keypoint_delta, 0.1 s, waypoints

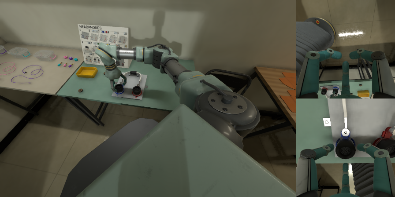R -209 512 462, 0 100 0, 77 0 -63, 67, tips 0 -41 146, 36 21 146, -36 21 147. L -468 382 -98, 0 100 0, -96 0 -28, 22, tips 0 19 133, 17 -10 132, -17 -9 133. Base. Head -41 55. Camera 581, 0 82 57, 100 0 0

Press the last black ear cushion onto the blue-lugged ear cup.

R528425493496500503503500497t500500500i500500500m500500500 L500500500495500499504500501t500499500i500500500m500500500 B500500500 E501500
